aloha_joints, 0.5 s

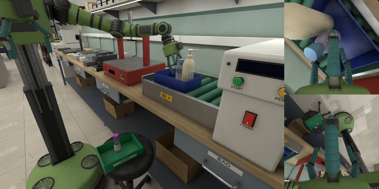R joints 99 12 -90 84 -81 93 -107, 476 10 1142, 0 0 -100, 0 -100 0, 102. L joints 40 61 -23 50 67 -67 -47, 527 629 988, 42 7 -91, -30 -93 -21, 60. Torso joints 845. Camera 1021 15 1205, -73 54 -42, 61 79 -3
[0.707, 1.072, -0.400, 0.872, 1.174, -1.175, -0.816, 0.59, 1.734, 0.206, -1.566, 1.471, -1.415, 1.624, -1.872, 1.00, 0.845]

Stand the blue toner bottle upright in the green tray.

[0.780, 1.128, -0.394, 0.956, 1.164, -1.299, -0.765, 0.47, 1.735, 0.208, -1.566, 1.474, -1.415, 1.624, -1.871, 1.00, 0.845]
